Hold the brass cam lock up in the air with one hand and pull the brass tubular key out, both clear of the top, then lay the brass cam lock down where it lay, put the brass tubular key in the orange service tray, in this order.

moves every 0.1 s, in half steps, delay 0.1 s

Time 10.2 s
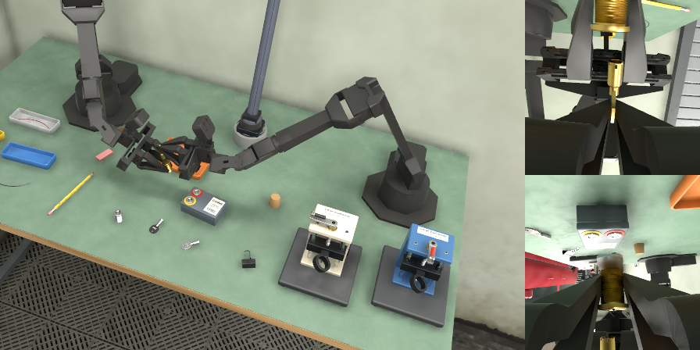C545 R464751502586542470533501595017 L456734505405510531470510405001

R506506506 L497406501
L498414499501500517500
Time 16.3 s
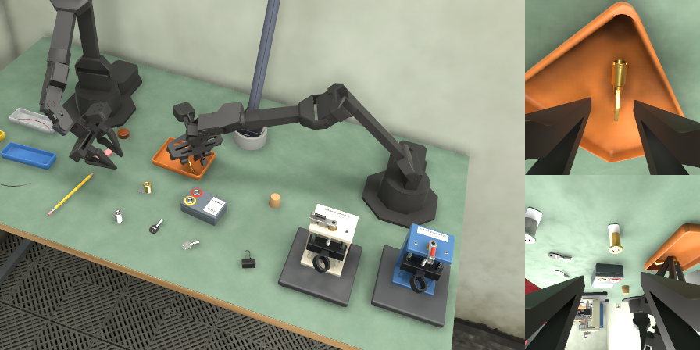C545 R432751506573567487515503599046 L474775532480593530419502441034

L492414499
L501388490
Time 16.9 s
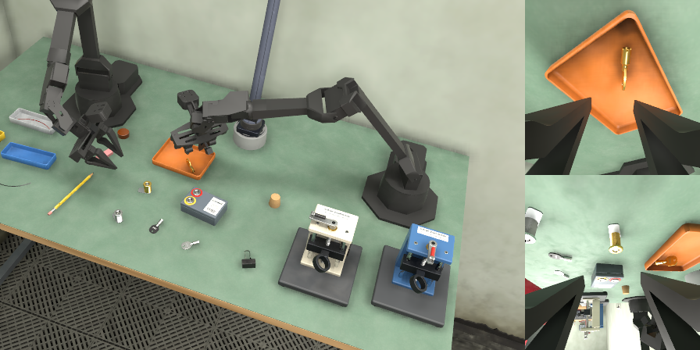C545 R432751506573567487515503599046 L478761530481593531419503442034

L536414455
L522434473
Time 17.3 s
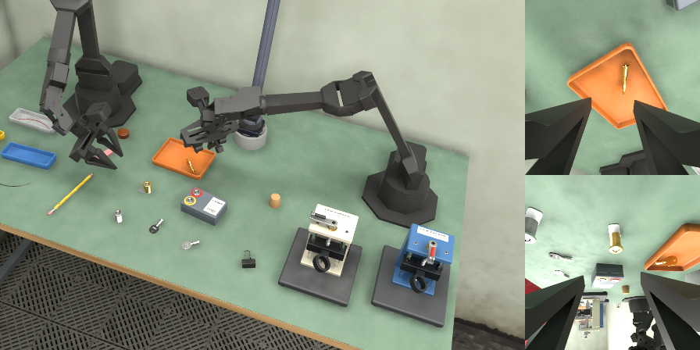C545 R432751506573567487515503599046 L484754524481593531419503441034

L499456497
hold
hold
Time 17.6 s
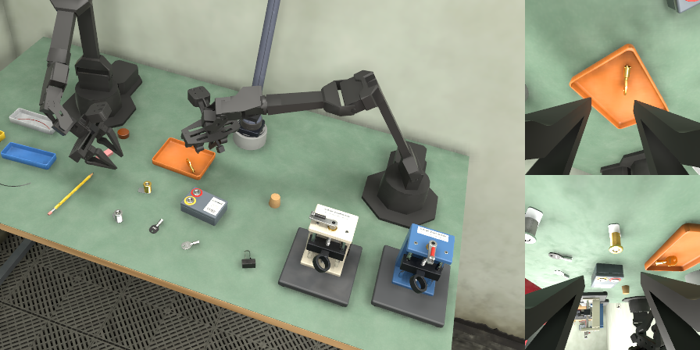C545 R432751506573567487515503599046 L484754524481593531419503441034

hold
hold
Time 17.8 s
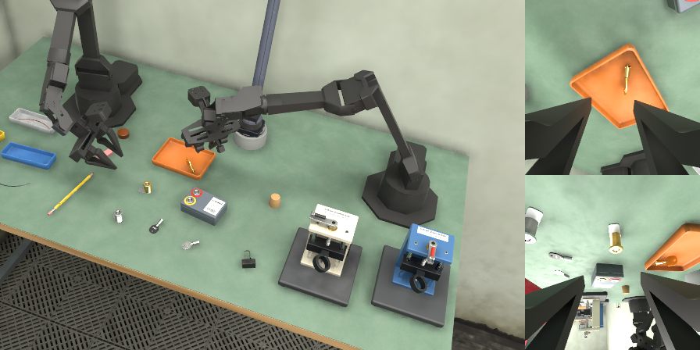C545 R432751506573567487515503599046 L485754524481593531419503441034

hold
hold
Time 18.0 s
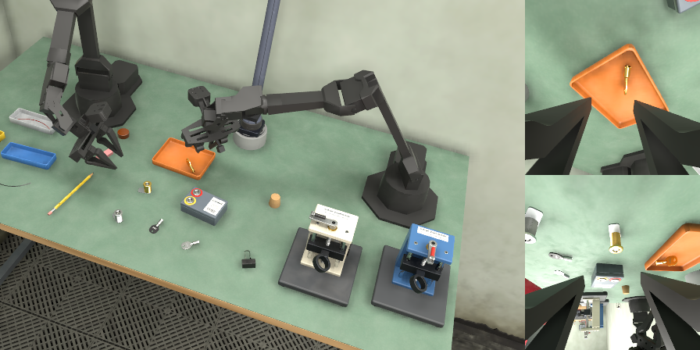C545 R432751506573567487515503599046 L485754524481593531419503441034

hold
hold
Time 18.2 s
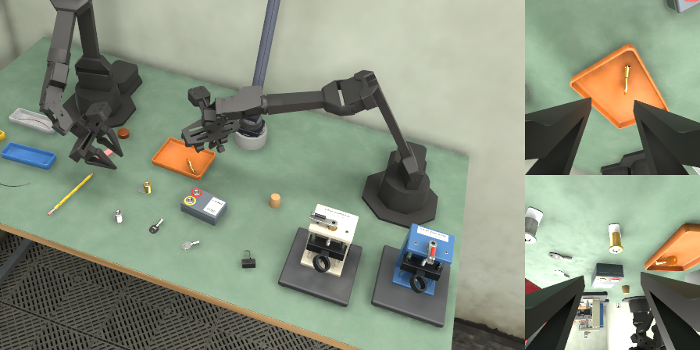C545 R432751506573567487515503599046 L485754524481593531419503441034

hold
hold
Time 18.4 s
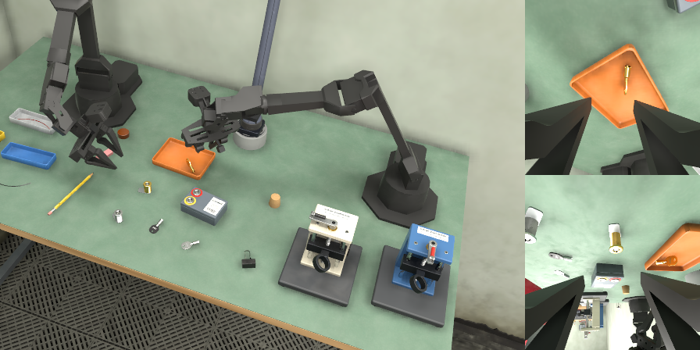C545 R432751506573567487515503599046 L485754524481593531419503441034

done
